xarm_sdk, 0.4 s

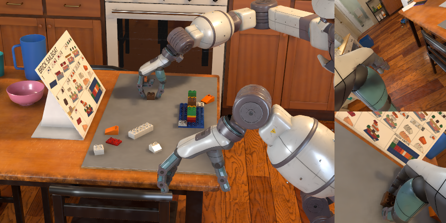R 808 -329 31, 0 1 -100, 100 3 0, 24, tips 21 27 153, 22 89 155, 9 54 93. L 621 594 229, 0 0 -100, -100 0 0, 119, tips 21 13 152, 30 -130 154, 6 -130 154. Base. Camera 633 1672 969, 5 -89 -45, -100 -6 1
right.set_servo_cartesian([807.7, -328.6, 31.1, 179.8, -0.3, 91.4])
right.set_gripper_position(169)
right.move_thumb(20.8, 27.4, 153.0)
right.move_index(22.1, 88.9, 155.0)
right.move_middle(8.6, 54.1, 93.2)
left.set_servo_cartesian([621.2, 593.7, 229.3, -180.0, 0.0, -90.0])
left.set_gripper_position(850)
left.move_thumb(21.4, 13.5, 151.9)
left.move_index(29.9, -129.6, 153.6)
left.move_middle(5.8, -130.1, 154.5)
base.move(0.0, 0.0, 0.0)

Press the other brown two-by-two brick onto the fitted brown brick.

right.set_servo_cartesian([807.6, -328.7, 31.3, 179.8, -0.3, 91.4])
right.set_gripper_position(114)
right.move_thumb(21.6, 32.5, 153.0)
right.move_index(23.0, 80.8, 155.1)
right.move_middle(8.6, 54.1, 93.3)
left.set_servo_cartesian([621.3, 593.9, 229.3, -180.0, 0.0, -89.9])
base.move(0.2, -0.2, 0.0)
